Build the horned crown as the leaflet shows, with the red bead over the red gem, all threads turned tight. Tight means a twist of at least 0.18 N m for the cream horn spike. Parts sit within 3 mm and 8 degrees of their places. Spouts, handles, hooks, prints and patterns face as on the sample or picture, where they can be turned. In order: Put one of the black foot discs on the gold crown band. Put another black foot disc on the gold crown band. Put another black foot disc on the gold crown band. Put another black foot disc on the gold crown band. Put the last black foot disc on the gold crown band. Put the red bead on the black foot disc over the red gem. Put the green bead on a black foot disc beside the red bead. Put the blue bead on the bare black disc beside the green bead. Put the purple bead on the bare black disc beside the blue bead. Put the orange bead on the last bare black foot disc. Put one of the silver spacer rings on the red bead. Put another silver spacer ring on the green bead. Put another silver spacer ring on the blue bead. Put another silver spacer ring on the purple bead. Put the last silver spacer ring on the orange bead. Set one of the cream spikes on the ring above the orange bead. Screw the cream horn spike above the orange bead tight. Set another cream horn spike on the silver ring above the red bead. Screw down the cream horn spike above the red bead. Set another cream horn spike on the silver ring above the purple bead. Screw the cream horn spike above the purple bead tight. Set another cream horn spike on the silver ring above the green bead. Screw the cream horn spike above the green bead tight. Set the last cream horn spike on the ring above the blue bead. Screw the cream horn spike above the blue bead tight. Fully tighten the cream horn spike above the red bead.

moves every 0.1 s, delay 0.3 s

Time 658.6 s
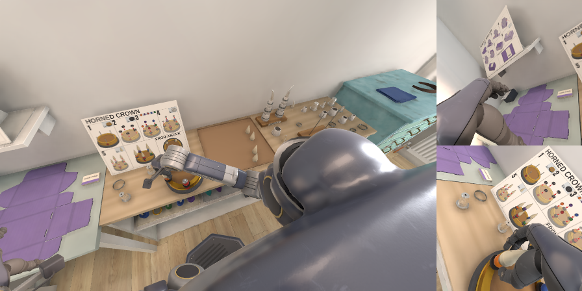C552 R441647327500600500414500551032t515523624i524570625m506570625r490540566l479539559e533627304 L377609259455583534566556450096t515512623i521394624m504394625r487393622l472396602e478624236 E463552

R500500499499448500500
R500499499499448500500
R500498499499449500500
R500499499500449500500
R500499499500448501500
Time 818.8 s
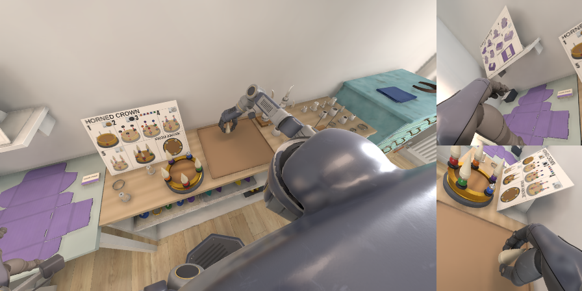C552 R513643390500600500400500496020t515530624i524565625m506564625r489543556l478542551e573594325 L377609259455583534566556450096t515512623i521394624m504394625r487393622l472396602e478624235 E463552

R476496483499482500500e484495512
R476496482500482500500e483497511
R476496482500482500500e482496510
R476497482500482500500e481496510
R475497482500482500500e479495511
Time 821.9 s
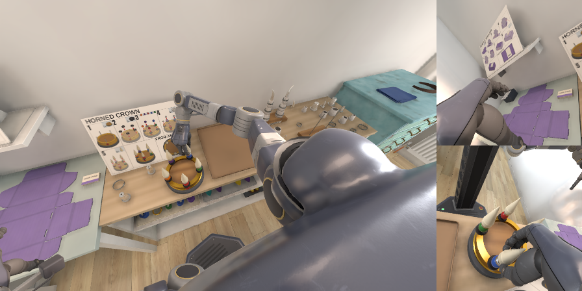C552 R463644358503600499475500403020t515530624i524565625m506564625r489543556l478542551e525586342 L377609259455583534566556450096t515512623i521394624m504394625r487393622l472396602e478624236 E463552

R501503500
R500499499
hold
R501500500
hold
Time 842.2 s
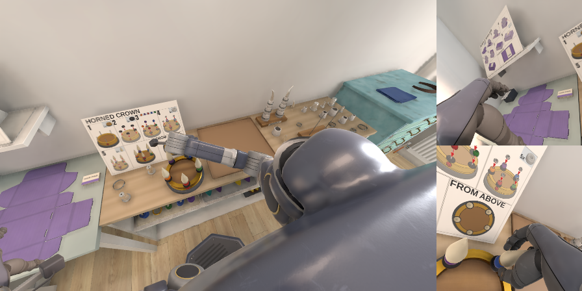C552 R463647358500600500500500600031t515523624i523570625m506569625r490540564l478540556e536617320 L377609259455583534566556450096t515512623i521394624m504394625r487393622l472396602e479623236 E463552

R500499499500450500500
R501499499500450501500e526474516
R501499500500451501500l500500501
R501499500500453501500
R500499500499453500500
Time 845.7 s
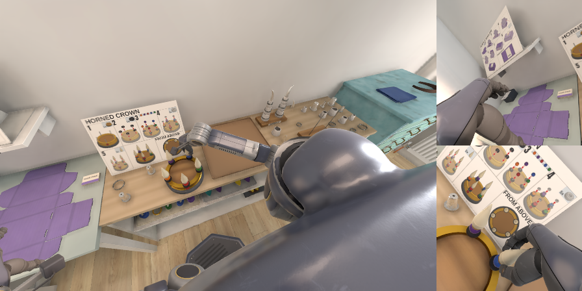C552 R463647358499600499443500582020t515529624i524564625m506564625r490542556l478542551e556612321 L377609259455583534565556450096t515512623i521394624m504394625r487393622l472396602e478623236 E463552

R499499499501533499500t504514496i499494498m500494498
R499499499501520499500t502506499i499497499m500497499e479497504
Rt500499500i500501500m500501500
Rt500498500i500502500m500502500
Rt501497500i500503500m500503500
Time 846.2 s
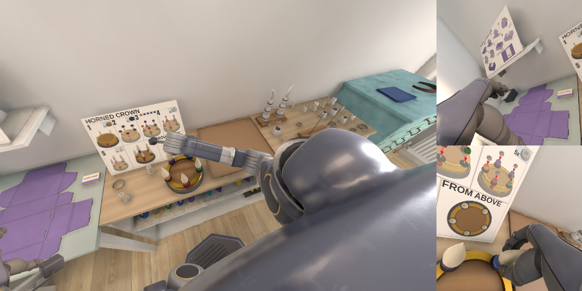C552 R463647358500600500518500598021t515528625i524564625m506564625r490543556l478542551e535616321 L377609259455583534566556450096t515512623i521394624m504394625r487393622l472396602e478624236 E463552

Rt501497500i500504500m500503500
Ri500504500m500504500r500498502l500499501
Rr500498506l501498505
Rr500500505l501499504
Rr500500503l501498504
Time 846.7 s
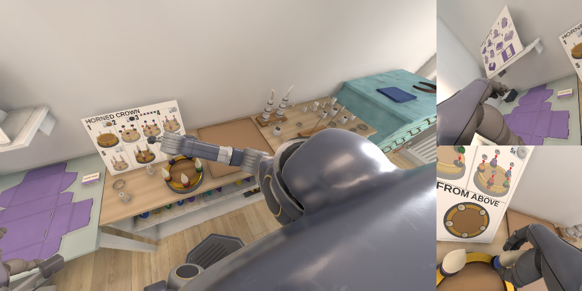C552 R463647358500600500521500598029t515524625i524568625m506568625r490543556l478542551e533616322 L377609259455583534566556450096t515512623i521394624m504394625r487393622l472396602e478624236 E463552

Rr500500502l501498503
R500500499500493500500r500500502
R500500499500482500500t500501500r500500502l500500502
R501500499500468500500r500500502e531499498
R501499500500456500500r500500502l500500501
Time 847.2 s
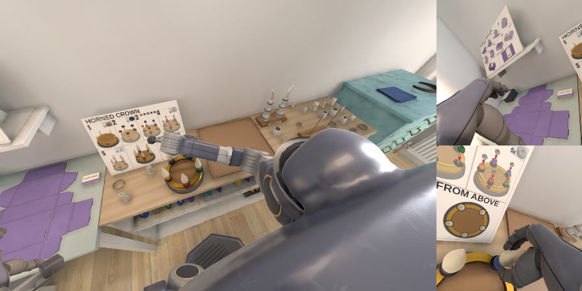C552 R463647358500600500519500598032t515523625i524570625m506570625r490541562l479538557e533615322 L377609259455583534566556450096t515512623i521394624m504394625r487393622l472396602e478624236 E463552

R501499500500451500500r500500502l500500501e544492499
R501499499500449501500
R500499499500450501500r500499501l500501501
R500499499500452500500
R501499499499453500500
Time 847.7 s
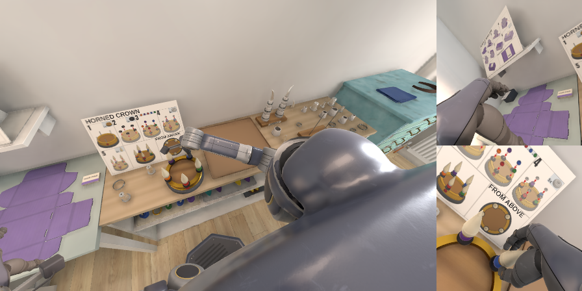C552 R463648358501600500449500586031t515524625i524570625m506570625r490541565l478538559e549614321 L377609259455583534565556450096t515512623i521394624m504394625r487393622l472396602e478623236 E463552

R501499500499455500500
R500498500500455501500
R499498499500454501500
R499498499500453501500
R499499499500451501500e466484520
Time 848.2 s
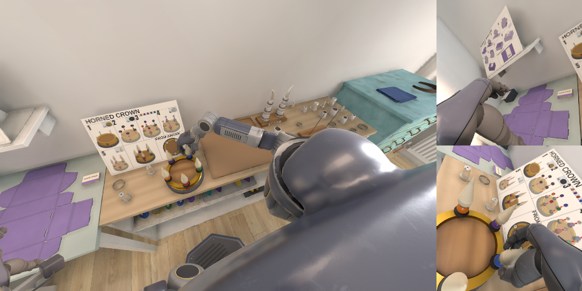C552 R463648358501600500401501515031t515524625i524570625m506570625r490540566l478539560e561602327 L377609259455583534566556450096t515512623i521394624m504394625r487393622l472396602e478624236 E463552

R499499499500450500500
R499499499500449500500
R499499498500450500500t500506500i500496500m500495500
R500499498500459500500i500495500e456482508
R501499498500471500500t500506500i500495500m500495500
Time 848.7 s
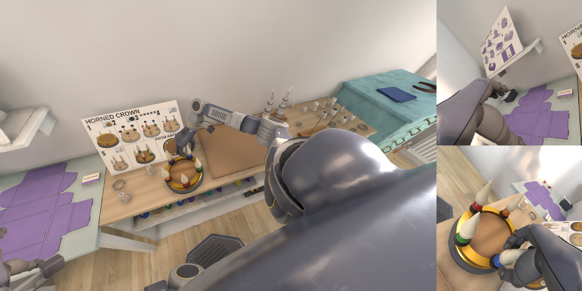C552 R463648358501600500428501431031t515524625i524570625m506570625r490540566l478539560e546593338 L377609259455583534565556450096t515512623i521394624m504394625r487393622l472396602e478623236 E463552

R501499499500485500500t500501499i500495500m500495500
Ri500495500m500499500
Rt499506499i499499500m500498499
Rt500512498i499497499m500496498r500500499l501500499
R500500499500502500500t501517496i499495498m500493497r500500497l501500497
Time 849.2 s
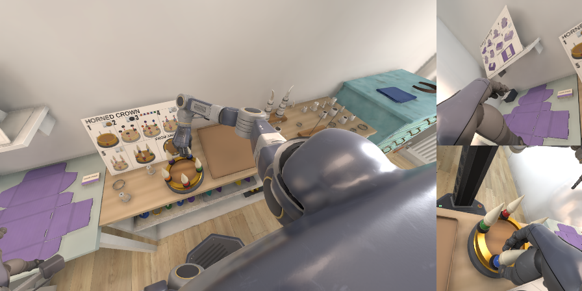C552 R463647357500600499475500403023t516527625i524564626m506565626r490540566l478539560e527586342 L377609259455583534566556450096t515512623i521394624m504394625r487393622l472396602e479623236 E463552

R500499499500510500500t501519494i499492497m500492496
R500499499501522500500t501519494i499491497m499491496r500500497l501500497
R501500498501536500500t501519494r500500497l501500498e539513495
R501499498500546501500t502519494l500500498
R500499499500550501500i498491497r500500497l500500498e548518485
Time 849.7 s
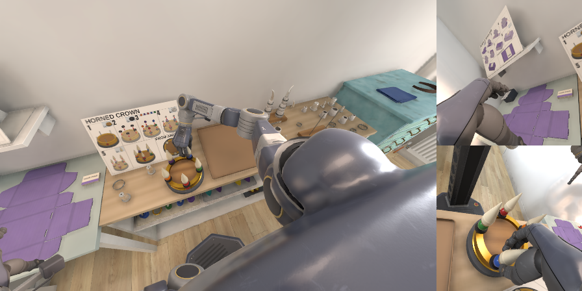C552 R463647358501600500465500406020t515529625i524564625m507564625r490540563l479539557e529587342 L377609259455583534566556450096t515512623i521394624m504394625r487393622l472396602e479623235 E463552

R500499499500551500500t504520493m500491496l500500498
R500499499500550500500t504521493i498490497r500501497l500501498
R499499498500549500500l500501498e527519479
R499499499500548500500
R499499499500546500500m500491497r500501499l500501499e508520482
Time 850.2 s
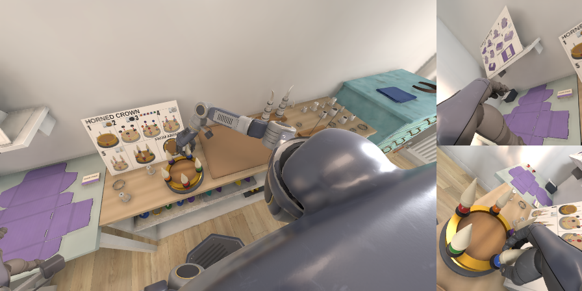C552 R463648358501600500405501467019t514530624i525564625m505564625r490540559l479540554e552596335 L377609259455583534566556450096t515512623i521394624m504394625r487393622l472396602e478623236 E463552

R499499499500545500500
R499499499500546500500
R499499499500548500500r499501499l500501499
R499499500500550500500
R499499500500551499500e460515497
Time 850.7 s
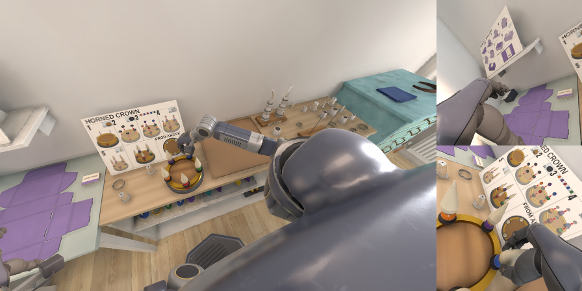C552 R463647357500600500415500552019t515530624i525564625m506564625r490541557l478541552e560606324 L377609259455583534566556450096t515512623i521394624m504394625r487393622l472396602e478624236 E463552

R499499500501552499500
R499499500501547499500e455502505
R500499500500537499500
R500499500500524499500t503512497i499495498m500495498r500501500
R500499500500512499500t501501500i500499500m500499500r500501500
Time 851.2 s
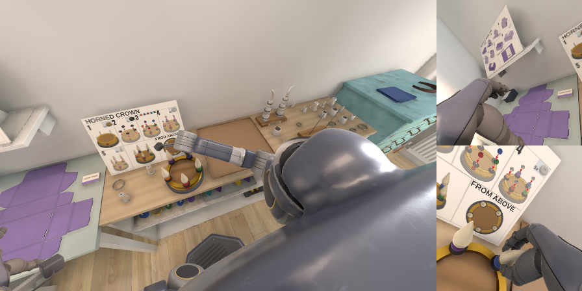C552 R463647358499600500491500600019t514529624i524563625m505563625r490542556l478542551e543617320 L377609259455583534566556450096t515512623i521394624m504394625r487393622l472396602e478624236 E463552

Rt501499500i500502500m500501500r500499500
Rt501498500i500503500m500503500r500499500
Rt501498500i500504500m500504500
Rt501496499i500505500m500505500r500500502l500499501
Rt501497499r500500504l500498504
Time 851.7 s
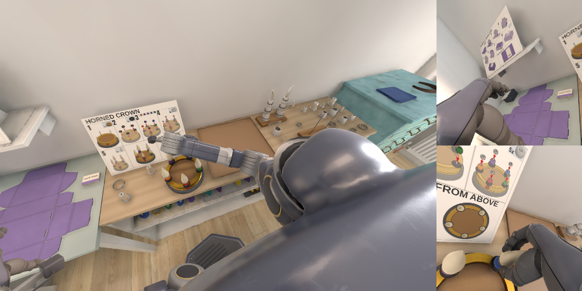C552 R463647358499600500522500598023t513526625i525564625m505565625r490542556l478542551e533617321 L377609259455583534566556450096t515512623i521394624m504394625r487393622l472396602e478624236 E463552

Rt501499500i499502500m501502500r500499503l501497504
R501499498500498499500r500499506l501499505
R501499499500495499500
R501500499500492500500r500500504l500500503
R501500499500491500500r500500502
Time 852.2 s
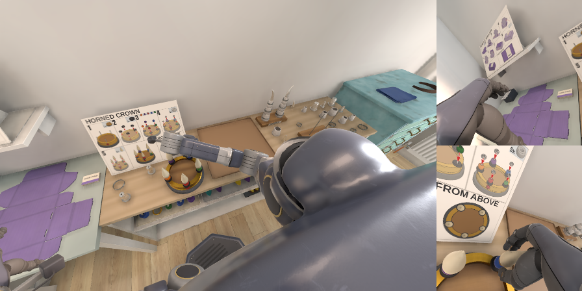C552 R463647358500600500521500598031t514523624i524569625m506570625r490541560l478539555e533617321 L377609259455583534566556450096t515512623i521394624m504394625r487393622l472396602e478624236 E463552

R500499499500492500500r500500502l500500502
R500499499500492500500e508498502
R500500499500483500500l501500501
R501500500500466500500e532498498
R501499499500454500500
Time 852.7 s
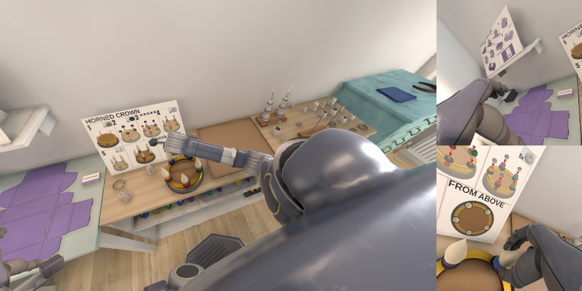C552 R463647358500600500507500600031t514524625i524569625m506570625r490540565l478539559e536617320 L377609259455583534566556450096t515512623i521394624m504394625r487393622l472396602e478624236 E463552

R501499499500450501500e541488501
R501499499500449501500
R500499499500450501500
R500499499500452500500
R500499500500454500500
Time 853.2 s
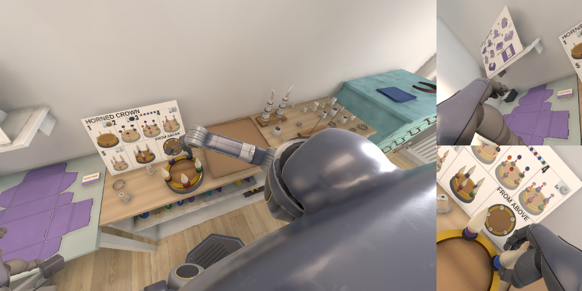C552 R463648358501600500438501579031t514524625i524569625m506570625r490540566l479539559e552614320 L377609259455583534565556450096t515512623i521394624m504394625r487393622l472396602e478624236 E463552

R500498500499455501500
R500498500499454501500
R499498500500453501500
R499498499500452501500
R499499498500450500500
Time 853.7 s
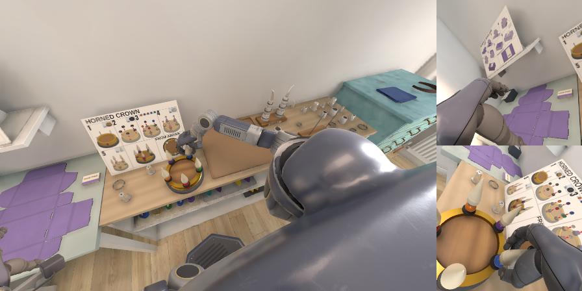C552 R463648358501600500400501502031t514524625i524569625m506570625r490540566l479539559e560601328 L377609259455583534566556450096t515512623i521394624m504394625r487393622l472396602e478623236 E463552

R499499498500448500500e453479519
R499499498500449501500t501504500i500499500m500497500
R500499499500458501500t501506500i500496500m500495500
R500499499500469500500t500506500m500495500
R501499499501482500500t500501500i500496500m500495500
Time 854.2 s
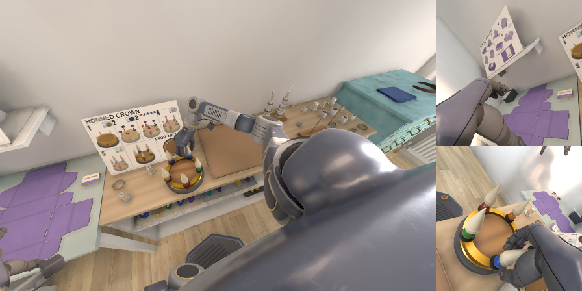C552 R463647357500600500440500420031t514524625i524569625m506570625r490540566l479539559e542593339 L377609259455583534566556450096t515512623i521394624m504394625r487393622l472396602e478623236 E463552

R501499498501493500500i500501500m500495500
R501499499m500498500
Rt500510498i500497500m500498499
R501500500500501499500t501515496i499494499m500496498r500500497l500500497
R501500499500509500500t501511497i499495499m500496498e509500501
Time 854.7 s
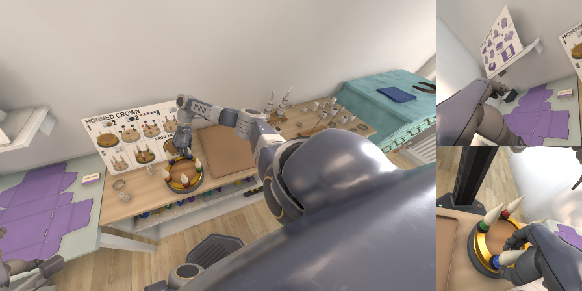C552 R463647357499600500476500403023t515526625i524566625m506563626r490540566l479539559e527587341 L377609259455583534566556450096t515512623i521394624m504394625r487393622l472396602e479623236 E463552

R500499498500520500500t501511497m500494498r500500497
R501500499500534500500t501513496i499495498m499493497r500500497l501501498
R501500499500546500500t502515496i499494498l501501498e547519490
R501499499500552500500t502516496r500500497l501501498
R500499499500553500500t502517495i499492498m500492497r500500497l500500498
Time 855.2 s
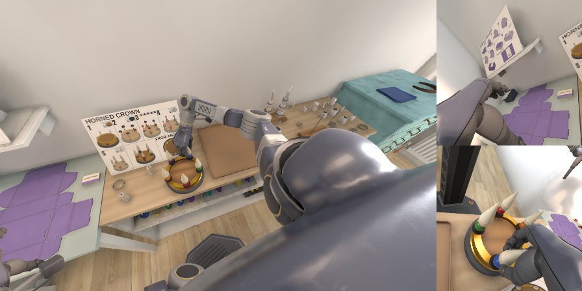C552 R463647357500600500456500410021t515529624i523565625m507563625r490540563l479539557e532588341 L377609259455583534566556450096t515512623i521394624m504394625r487393622l472396602e479623235 E463552

R500499499500552500500t503519494i499491498m500490496l500500498e539514480
R500500498500549500500r500501497l500500498e528519477
R500500498500548500500l500501498
R499499499500547500500e508522480
R499500499500547500500
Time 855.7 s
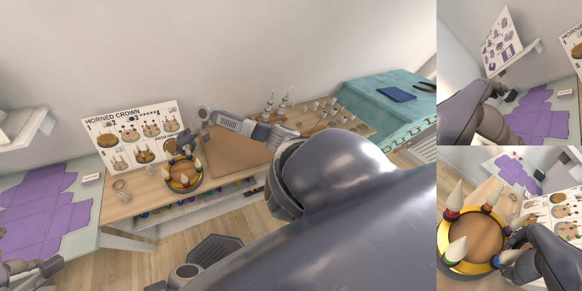C552 R463648358501600500401501485019t514530624i524565625m506564625r490540559l479540553e556598333 L377609259455583534565556450096t515512623i521394624m504394625r487393622l472396602e478624236 E463552

R499499499500549500500t505519494r499501499
R500499500500547500500
R500499500501538499500t508520494r500502499
R500499499501529499500
R499499499500525499500t510520494e480505501
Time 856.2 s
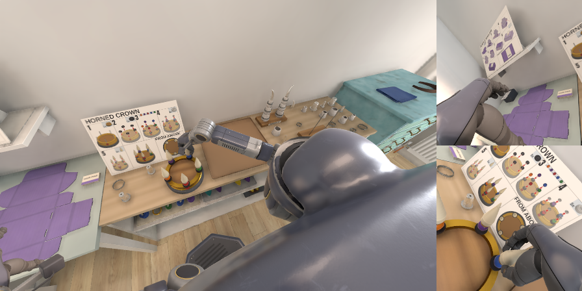C552 R463647357499600499426500567019t511530624i524564625m506564625r490542556l478541551e558611321 L377609259455583534566556450096t515512623i521394624m504394625r487393622l472396602e478624236 E463552

R499499499500524499500
R499499499500524499500t513520494m500493497
R498499498500525499500
R498499499500525499500t514520494e476499506
R498499499500524499500
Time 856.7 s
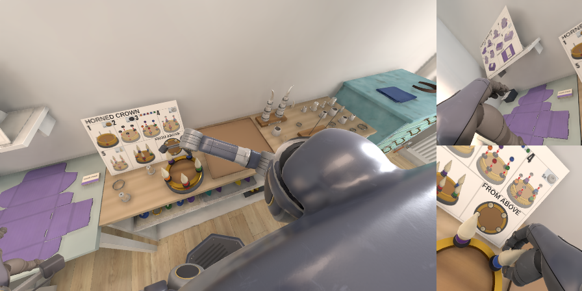C552 R463647358499600500470499595017t509530624i524563625m506561624r490543556l478541551e547617318 L377609259455583534565556450096t515512623i521394624m504394625r487393622l472396602e478624236 E463552

R499499499499524499500t516521493i498492497
R497499498499521500500
R496499499500512500500
R496499499
R497499500500501499500
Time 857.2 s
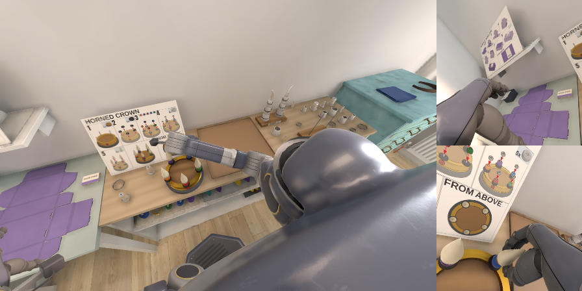C552 R463647358500600500514500599016t509531624i524564625m506559624r490543556l478541551e535618320 L377609259455583534565556450096t515512623i521394624m504394625r487393622l472396602e478624236 E463552

Ri497490497
hold
R499500499500500500500
hold
hold
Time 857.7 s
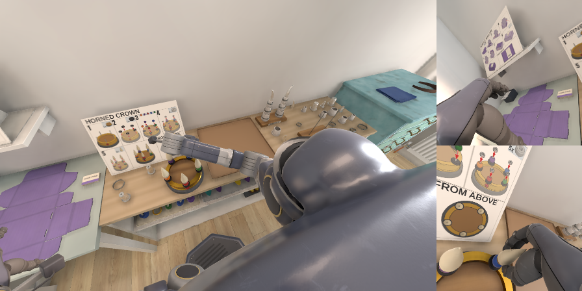C552 R463647358500600500521500598017t510531624i523564625m506560624r490543556l478541551e532617320 L377609259455583534565556450096t515512623i521394624m504394625r487393622l472396602e478624236 E463552

hold
Rt511515496i499492498m500496499
R497499500t504505499i500497499m500499499
R496499500t500499500i500501500m500501500
Rt500498500i500502500m500502500
Rt501498500i500504500m500503500
Rt502497500i500505500m500504500
Rt504492500i500508500m500510500r500498504l500499502
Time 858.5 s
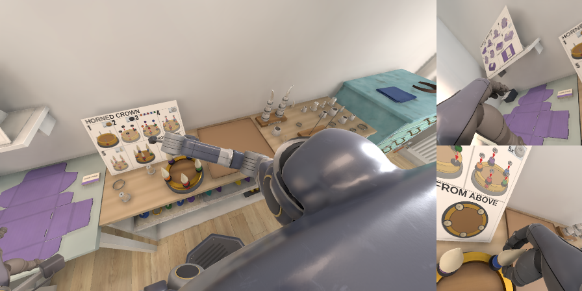C552 R463647358499600500521500598019t509529624i523565625m506561624r490543556l478541551e532618320 L377609259455583534565556450096t515512623i521394624m504394625r487393622l472396602e478624236 E463552

Rt506491500i500505500m500511500r500499504l500498505
Rt504495500m500507501r500498507l500499504
hold
Rr499500503l500500502
Rt500501500m500499500r500500502
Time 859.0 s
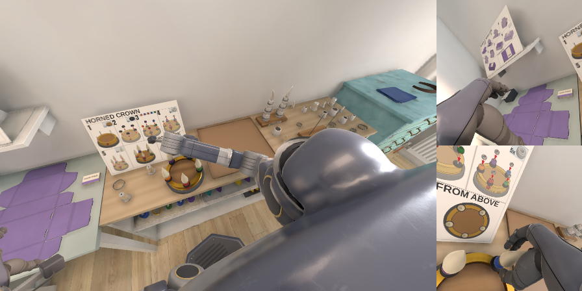C552 R463647358499600500521500598037t513520624i523573625m506572624r490541559l478540554e532617320 L377609259455583534566556450096t515512623i521394624m504394625r487393622l472396602e478624236 E463552

R500499499500498500500r500500502
R500499499500489500500l501500502
R501500499500477500500r500500501
R501500500500463500500r500500501e534500497
R501499499500453500500l500499501
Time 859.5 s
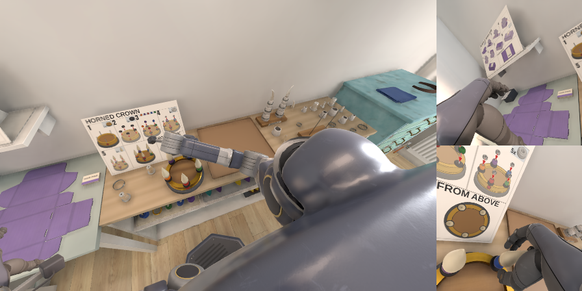C552 R463647358500600500518500598039t515520624i523573625m506574625r490541565l478540557e533617320 L377609259455583534566556450096t515512623i521394624m504394625r487393622l472396602e478624236 E463552

R501499499500448500500e542491500
R500499499500449501500
R500498500500458501500
R500497500500470501500e517483510
R500492499500484500500
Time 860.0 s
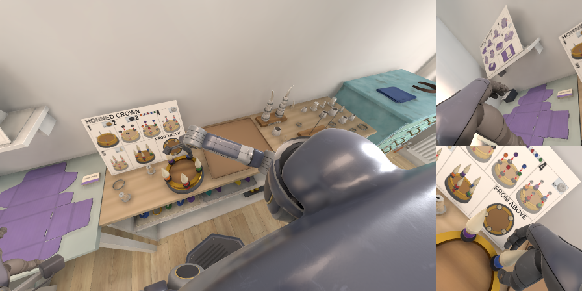C552 R463647358501600500442501582039t515520624i523573625m506574625r490540566l478539559e550616318 L377609259455583534566556450096t515512623i521394624m504394625r487393622l472396602e478624236 E463552

R501484498500495500500
R500470498
R500459497e498483517
R500459492500499500500e498482517
R500466484500496500500e499486512
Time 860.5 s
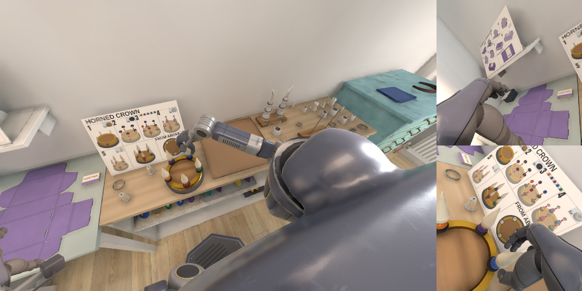C552 R463643357500600500416500554039t515520624i523573625m506574625r490540566l478539560e558609322 L377609259455583534566556450096t515512623i521394624m504394625r487393622l472396602e478623236 E463552

R501477476500490500500
R501487470500485500500
R501494466500483500500
R501498462500482500500
R501500460500482500500
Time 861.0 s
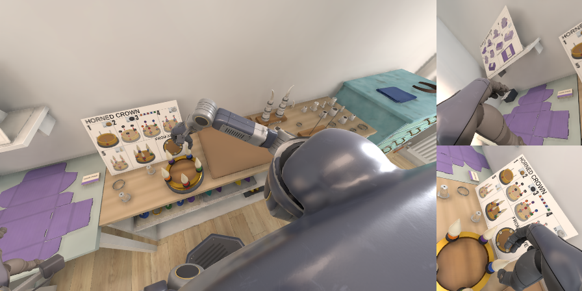C552 R463625350500600500411500545039t515520624i523573625m506574625r490540566l478539560e559601329 L377609259455583534566556450096t515512623i521394624m504394625r487393622l472396602e478624236 E463552

R501501461500483500500e502500498
R501504464499483500500
R501509469499484500500
R500519477500489500500
R500527484
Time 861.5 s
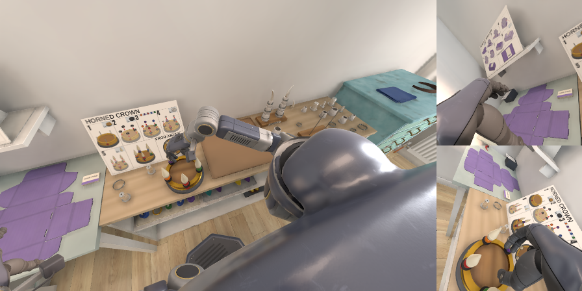C552 R463625330500600501401500514039t515520624i523573625m506574625r490540566l478539560e561603327 L377609259455583534566556450096t515512623i521394624m504394625r487393622l472396602e478624236 E463552

R501525491500499500500
R501518497
R500510500
R500503499
hold
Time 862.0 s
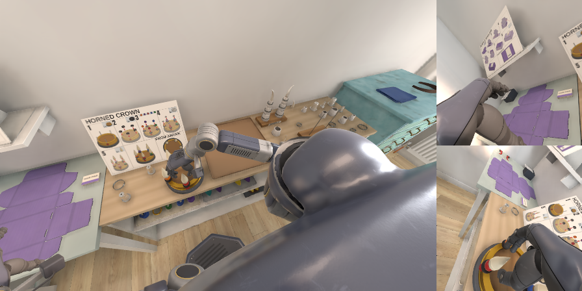C552 R463636320500600500400500500039t515520624i523573625m506574625r490540566l478539560e562608321 L377609259455583534566556450096t515512623i521394624m504394625r487393622l472396602e478623236 E463552

hold
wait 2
R500505499
R500511499
R500517499
R500519499e503504494
